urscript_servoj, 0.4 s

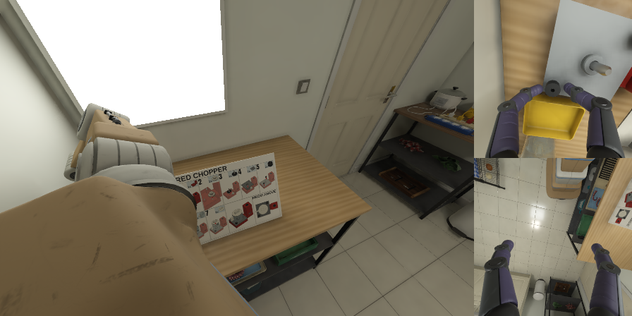R joints 150 -11 -147 63 -68 81 56, 410 -138 559, 0 0 -100, 0 100 0, 126, tips 0 -74 146, 0 74 147. L joints -31 83 -99 66 42 12 -76, -127 668 60, 0 0 -100, 100 4 0, 34, tips 0 26 146, 0 -25 146. Torso joints 683. Base. Head 57 40. Camera 58 76 722, 41 64 -65, 84 -54 0
servoj([2.6159, -0.1841, -2.5605, 1.0925, -1.1862, 1.4160, 0.9801]) # right
rq_move(0) # right
set_thumb([0.000, -0.074, 0.146]) # right
set_index([0.000, 0.074, 0.147]) # right
servoj([-0.5407, 1.4478, -1.7364, 1.1526, 0.7296, 0.2082, -1.3180]) # left
rq_move(186) # left
set_thumb([0.000, 0.026, 0.146]) # left
set_index([0.000, -0.025, 0.146]) # left
set_torso([0.683])
set_base([0.000, 0.000, 0.0000])
set_head([1.0008, 0.7011])

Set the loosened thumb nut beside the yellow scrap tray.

servoj([-0.4746, 1.4449, -1.8217, 1.1504, 0.7466, 0.1952, -2.2816]) # left
rq_move(187) # left
set_index([0.000, -0.024, 0.146]) # left
